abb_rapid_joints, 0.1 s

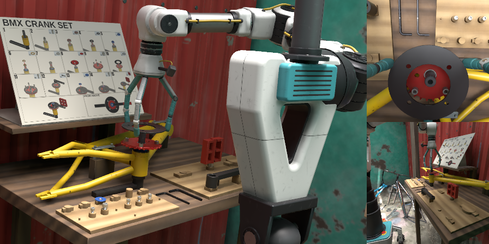R joints 110 30 -98 110 103 -86 9, 549 -42 175, 0 -1 -100, 35 94 -1, 117, tips 0 -64 199, 56 33 199, -57 33 199. Torso joints 308. Base. Camera -675 800 531, 76 -61 -22, -60 -79 11
MoveAbsJ [110.2,29.8,-98.2,109.8,103.0,-85.7,8.7], vmax, fine, tool0;
g_MoveTo 117.1;
Set_thumb [0.0,-64.2,198.9];
Set_index [55.8,32.9,199.4];
Set_middle [-56.9,33.3,199.4];
Set_torso [307.5];
Set_base [0.0,0.0,0.0];

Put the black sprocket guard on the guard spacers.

MoveAbsJ [109.8,29.8,-98.0,109.7,102.9,-85.2,8.7], vmax, fine, tool0;
g_MoveTo 102.2;
Set_thumb [0.0,-60.0,199.2];
Set_index [49.9,29.5,199.5];
Set_middle [-50.8,30.2,199.7];
